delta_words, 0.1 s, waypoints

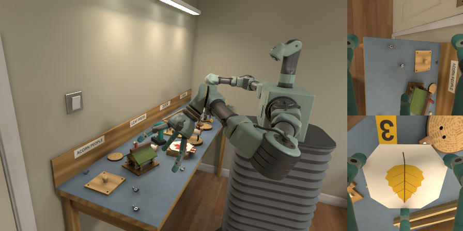R 297 486 1666, 0 100 0, -99 0 -11, 127, tips 0 -72 148, 61 36 148, -63 36 148. L -27 346 657, -59 79 -17, -76 -62 -21, 142, tips 0 82 147, 71 -41 147, -71 -41 147. Base. Camera 597, 2 31 95, 100 -5 0

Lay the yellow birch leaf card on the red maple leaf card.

R left 1 tipaway 0 close 15t500509502i486494502m515493502 L left 1 down 1 tipaway 1 B528612387
